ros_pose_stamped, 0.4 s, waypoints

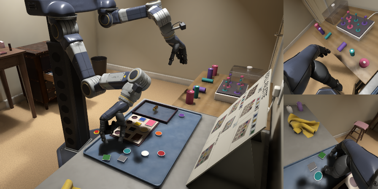R 485 -530 50, 26 -42 -87, -84 -54 1, 19, tips 15 23 124, 15 71 126, 6 43 74, -10 40 66, -21 39 59. L 584 5 182, 7 -22 -97, -47 -87 16, 96, tips 15 12 123, 21 -106 124, 4 -106 125, -13 -107 122, -28 -104 102. Base. Camera 795 -1065 529, -32 84 -44, 93 36 1
right_pose: {position: {x: 0.4854, y: -0.5296, z: 0.0497}, orientation: {x: 0.849, y: -0.463, z: 0.220, w: 0.127}}
right_gripper: {position: 0.0194}
right_thumb: {thumb_x: 0.0155, thumb_y: 0.0227, thumb_z: 0.1244}
right_index: {index_x: 0.0150, index_y: 0.0712, index_z: 0.1255}
right_middle: {middle_x: 0.0064, middle_y: 0.0431, middle_z: 0.0738}
right_ring: {ring_x: -0.0096, ring_y: 0.0399, ring_z: 0.0660}
right_little: {little_x: -0.0214, little_y: 0.0392, little_z: 0.0595}
left_pose: {position: {x: 0.5837, y: 0.0050, z: 0.1824}, orientation: {x: 0.965, y: -0.237, z: 0.060, w: 0.098}}
left_gripper: {position: 0.0960}
left_thumb: {thumb_x: 0.0150, thumb_y: 0.0120, thumb_z: 0.1231}
left_index: {index_x: 0.0211, index_y: -0.1057, index_z: 0.1242}
left_middle: {middle_x: 0.0040, middle_y: -0.1062, middle_z: 0.1253}
left_ring: {ring_x: -0.0126, ring_y: -0.1069, ring_z: 0.1216}
left_little: {little_x: -0.0282, little_y: -0.1044, little_z: 0.1022}
base: {forward: 0.0000, left: 0.0000, turn_left: 0.000}

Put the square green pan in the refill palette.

right_pose: {position: {x: 0.4807, y: -0.5719, z: 0.0359}, orientation: {x: 0.780, y: -0.573, z: 0.198, w: 0.156}}
right_gripper: {position: 0.0192}
right_thumb: {thumb_x: 0.0156, thumb_y: 0.0226, thumb_z: 0.1244}
right_index: {index_x: 0.0148, index_y: 0.0711, index_z: 0.1255}
right_middle: {middle_x: 0.0063, middle_y: 0.0432, middle_z: 0.0741}
right_ring: {ring_x: -0.0096, ring_y: 0.0398, ring_z: 0.0659}
right_little: {little_x: -0.0208, little_y: 0.0392, little_z: 0.0591}
left_pose: {position: {x: 0.5837, y: 0.0049, z: 0.1824}, orientation: {x: 0.965, y: -0.237, z: 0.060, w: 0.098}}
base: {forward: 0.0001, left: 0.0000, turn_left: 0.000}
